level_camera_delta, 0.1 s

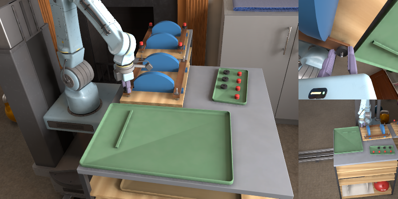R -123 596 917, 0 100 0, 45 0 -89, 33. Base. Camera 654, -4 58 82, 100 6 0

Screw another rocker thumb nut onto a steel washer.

R501474499 B500500500
